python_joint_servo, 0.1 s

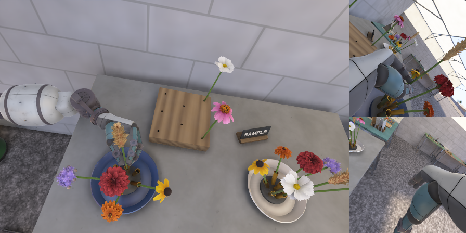R joints 99 22 -68 105 54 -102 71, 690 68 1271, 0 0 -100, 100 0 0, 119, tips 21 -14 152, 30 130 154, 6 130 155. L joints 5 34 26 88 118 -45 2, 620 541 987, 51 -86 -6, -86 -50 -8, 1, tips 22 -46 153, 30 -68 155, 5 -67 155. Torso joints 540. Base. Camera 744 377 1567, -5 53 -85, 94 31 14
right.servo_j([1.730, 0.376, -1.178, 1.825, 0.937, -1.789, 1.243])
right.gripper.move(0.119)
right.move_thumb(0.021, -0.014, 0.152)
right.move_index(0.030, 0.130, 0.154)
right.move_middle(0.006, 0.130, 0.155)
left.servo_j([0.096, 0.585, 0.449, 1.543, 2.061, -0.788, 0.034])
left.gripper.move(0.001)
left.move_thumb(0.022, -0.046, 0.153)
left.move_index(0.030, -0.068, 0.155)
left.move_middle(0.005, -0.067, 0.155)
torso.move(0.540)
base.move(0.000, 0.000, 0.000)

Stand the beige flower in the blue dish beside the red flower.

right.servo_j([1.730, 0.375, -1.179, 1.823, 0.937, -1.788, 1.242])
left.servo_j([0.095, 0.586, 0.449, 1.542, 2.060, -0.788, 0.034])
left.gripper.move(0.000)
left.move_thumb(0.021, -0.051, 0.152)
left.move_index(0.030, -0.065, 0.154)
left.move_middle(0.006, -0.064, 0.154)
